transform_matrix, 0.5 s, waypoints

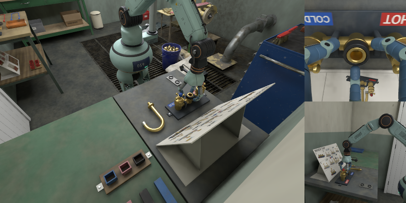R 580 -3 74, 0 -1 -100, 51 86 -1, 54, tips 0 -35 147, 31 18 146, -30 17 146. Base. Camera 919 -479 600, -57 39 -72, 57 82 0
matrix: -0.862 0.508 -0.002 0.580 0.508 0.861 -0.011 -0.003 -0.004 -0.011 -1.000 0.074; gripper: 0.054; thumb: 0.000 -0.035 0.147; index: 0.031 0.018 0.146; middle: -0.030 0.017 0.146
base: 0.000 0.000 0.000

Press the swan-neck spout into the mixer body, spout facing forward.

matrix: -0.741 0.671 -0.003 0.580 0.671 0.741 -0.011 -0.016 -0.005 -0.010 -1.000 0.146; gripper: 0.124; thumb: 0.000 -0.077 0.147; index: 0.065 0.038 0.147; middle: -0.065 0.038 0.147
